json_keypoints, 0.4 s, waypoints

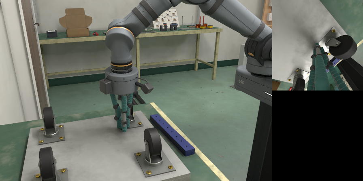R 601 -31 825, -1 -9 -100, -10 -99 10, 15. Base. Camera 754 652 1215, -26 -90 -36, -96 29 -2
{"arm": {"points": [602.8, -19.3, 944.8, 603.1, -13.5, 823.7, 599.8, -47.9, 827.0]}, "base": [0.0, 0.0, 0.000]}

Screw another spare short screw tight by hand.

{"arm": {"points": [615.6, -24.7, 944.6, 614.0, -25.4, 824.2, 599.8, -39.9, 826.2]}}
